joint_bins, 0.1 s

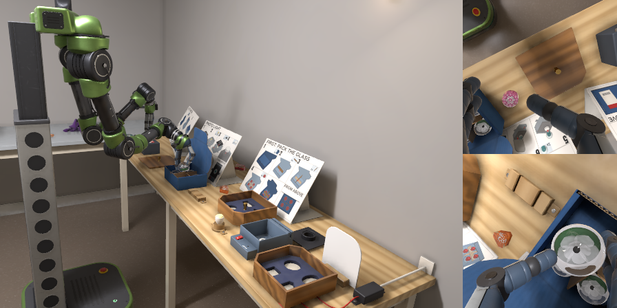R joints -37 17 84 -68 -96 -104, 561 -66 131, 21 -41 -89, -56 69 -45, 48, tips 0 10 134, 12 75 146, -12 75 146. L joints -3 5 129 -44 -101 -139, 480 296 251, 9 15 -98, 50 85 18, 53, tips 0 -5 137, 12 -75 145, -12 -76 145. Torso joints 638. Base. Camera -154 -1625 714, 50 82 -29, 86 -51 6

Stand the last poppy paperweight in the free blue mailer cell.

128 130 120 128 131 129 68 128 128 128 128 128 128 128 128 128 128 128 128 128 128 128 107 128 128 128 128 128 128 128 128 128 128 128 128 128
